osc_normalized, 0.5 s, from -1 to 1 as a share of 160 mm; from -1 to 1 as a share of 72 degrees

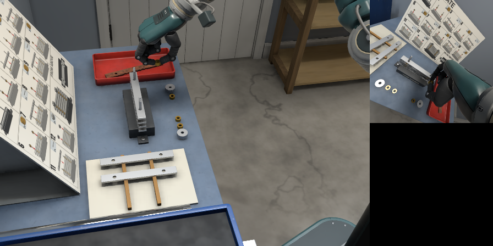R 383 -492 125, 0 0 -100, 92 -39 0, 2, tips 18 34 106, 18 57 108, 6 45 63, -10 41 57, -22 41 51. Camera 825 211 782, -42 -56 -72, -82 57 5

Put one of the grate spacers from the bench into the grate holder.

[0.231, -0.189, -0.071, 0.000, 0.000, 0.000, 1.00, 0.000, 0.000, 0.000, 0.000, 0.000, 0.000, 0.000, 0.000, 0.000, 0.000, 0.000, 0.000, -0.004, 0.010, -0.010]
